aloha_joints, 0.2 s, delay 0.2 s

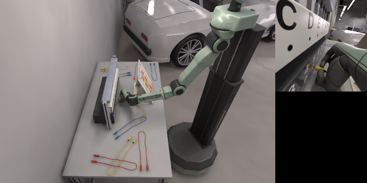R joints 14 25 58 -60 -72 121, 648 -339 862, 34 -42 -84, -40 -87 27, 1, tips 23 41 129, 25 67 131, 8 55 75, -14 52 66. Torso joints 730. Base. Camera 933 742 1977, -28 -67 -68, -92 40 -1
[0.244, 0.433, 1.012, -1.054, -1.265, 2.114, 0.01, 0.023, 0.041, 0.129, 0.025, 0.067, 0.131, 0.008, 0.055, 0.075, -0.014, 0.052, 0.066, 0.730, 0.000, 0.000, 0.000]

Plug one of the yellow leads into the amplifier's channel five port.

[0.246, 0.443, 0.995, -1.055, -1.260, 2.119, 0.00, 0.025, 0.053, 0.124, 0.027, 0.055, 0.124, 0.008, 0.054, 0.076, -0.014, 0.052, 0.067, 0.730, 0.000, 0.000, 0.000]
